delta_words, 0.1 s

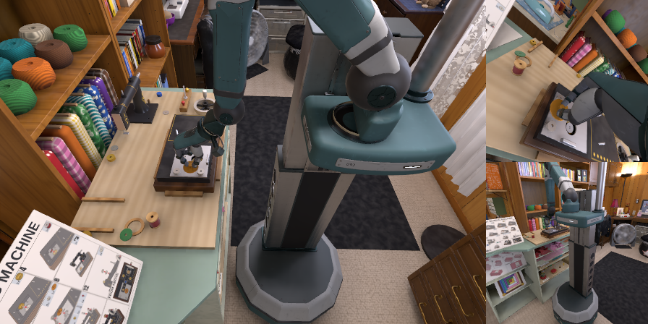R -144 601 520, -2 100 0, -98 -2 17, 1, tips 15 35 124, 16 57 125, 7 45 63. Base. Camera 1606, 2 75 66, 100 -2 0

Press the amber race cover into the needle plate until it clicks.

R right 2 up 11 away 48 cw 6 close 1t502518493i503483493m500500501 B500500500
